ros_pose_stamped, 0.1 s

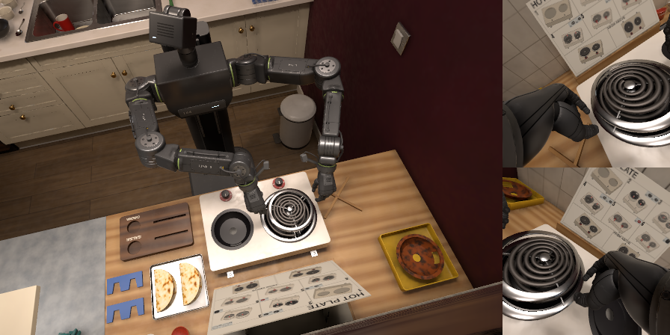R 581 138 1010, -9 20 -97, 100 1 -9, 14, tips 13 21 104, 13 58 105, 5 37 63, -8 34 56, -18 33 50. L 581 335 998, -9 -21 -97, -100 3 8, 13, tips 13 -21 105, 13 -57 105, 5 -36 63, -9 -34 56, -18 -33 50. Base. Camera 999 54 2030, -50 7 -87, 24 97 -6
right_pose: {position: {x: 0.5807, y: 0.1385, z: 1.0099}, orientation: {x: -0.702, y: -0.704, z: -0.041, w: 0.105}}
right_gripper: {position: 0.0136}
right_thumb: {thumb_x: 0.0127, thumb_y: 0.0209, thumb_z: 0.1044}
right_index: {index_x: 0.0130, index_y: 0.0577, index_z: 0.1050}
right_middle: {middle_x: 0.0051, middle_y: 0.0365, middle_z: 0.0625}
right_ring: {ring_x: -0.0079, ring_y: 0.0341, ring_z: 0.0556}
right_little: {little_x: -0.0180, little_y: 0.0329, little_z: 0.0504}
left_pose: {position: {x: 0.5814, y: 0.3353, z: 0.9984}, orientation: {x: 0.696, y: -0.709, z: 0.044, w: 0.106}}
left_gripper: {position: 0.0128}
left_thumb: {thumb_x: 0.0127, thumb_y: -0.0213, thumb_z: 0.1047}
left_index: {index_x: 0.0128, index_y: -0.0569, index_z: 0.1052}
left_middle: {middle_x: 0.0050, middle_y: -0.0364, middle_z: 0.0626}
left_ring: {ring_x: -0.0085, ring_y: -0.0338, ring_z: 0.0558}
left_little: {little_x: -0.0182, little_y: -0.0332, little_z: 0.0505}
base: {forward: 0.0000, left: 0.0000, turn_left: 0.000}

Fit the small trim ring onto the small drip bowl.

right_pose: {position: {x: 0.5819, y: 0.1385, z: 0.9990}, orientation: {x: -0.701, y: -0.704, z: -0.044, w: 0.105}}
right_gripper: {position: 0.0133}
right_thumb: {thumb_x: 0.0129, thumb_y: 0.0210, thumb_z: 0.1044}
right_index: {index_x: 0.0128, index_y: 0.0579, index_z: 0.1050}
right_middle: {middle_x: 0.0051, middle_y: 0.0365, middle_z: 0.0626}
right_little: {little_x: -0.0174, little_y: 0.0329, little_z: 0.0496}
left_pose: {position: {x: 0.5818, y: 0.3343, z: 0.9985}, orientation: {x: 0.696, y: -0.709, z: 0.044, w: 0.106}}
left_gripper: {position: 0.0132}
left_thumb: {thumb_x: 0.0127, thumb_y: -0.0211, thumb_z: 0.1051}
left_index: {index_x: 0.0125, index_y: -0.0573, index_z: 0.1052}
left_middle: {middle_x: 0.0049, middle_y: -0.0363, middle_z: 0.0627}
left_ring: {ring_x: -0.0086, ring_y: -0.0338, ring_z: 0.0558}
left_little: {little_x: -0.0181, little_y: -0.0333, little_z: 0.0506}
base: {forward: 0.0000, left: -0.0001, turn_left: 0.000}
